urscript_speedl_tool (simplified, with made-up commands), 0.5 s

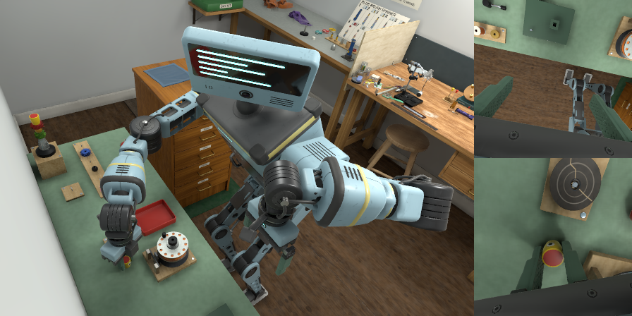R -227 923 545, 0 100 0, 46 0 89, 27. L 134 648 435, 0 100 0, -57 0 82, 110. Base. Camera 944, 7 66 75, 99 -11 0

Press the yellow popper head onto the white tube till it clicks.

right: speedl(in_tool([0.039, 0.052, -0.086, 0.00, 0.00, -0.20]), a=5)
right: rq_move(255)
left: speedl(in_tool([0.000, 0.000, 0.000, 0.00, 0.00, 0.00]), a=5)
left: rq_move(0)
set_base([0.000, 0.000, 0.000])
